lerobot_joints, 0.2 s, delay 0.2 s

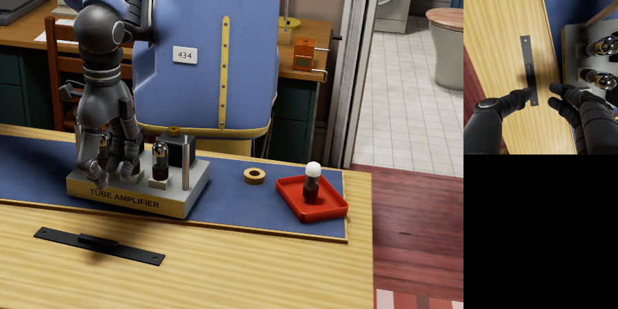R joints 137 25 -129 99 -67 40 4, 770 -150 146, -2 2 -100, -90 44 2, 29, tips 0 -26 177, 15 25 178, -15 25 178. Torso joints 452. Camera 1725 33 725, -87 3 -49, 1 100 5
{"j1.pos": 137.0, "j2.pos": 24.7, "j3.pos": -129.0, "j4.pos": 99.3, "j5.pos": -67.1, "j6.pos": 39.5, "j7.pos": 4.2, "grip.pos": 19, "thumb_x.pos": 0.0, "thumb_y.pos": -26.4, "thumb_z.pos": 176.9, "index_x.pos": 15.2, "index_y.pos": 24.8, "index_z.pos": 178.1, "middle_x.pos": -15.2, "middle_y.pos": 25.1, "middle_z.pos": 178.1, "t1.pos": 452.1}

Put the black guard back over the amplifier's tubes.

{"j1.pos": 131.4, "j2.pos": 26.2, "j3.pos": -129.4, "j4.pos": 98.0, "j5.pos": -66.1, "j6.pos": 33.8, "j7.pos": -7.1, "grip.pos": 20, "thumb_x.pos": 0.0, "thumb_y.pos": -26.8, "thumb_z.pos": 177.0, "index_x.pos": 15.2, "index_y.pos": 25.3, "index_z.pos": 178.2, "middle_x.pos": -15.2, "middle_y.pos": 25.6, "middle_z.pos": 178.2, "t1.pos": 452.4}
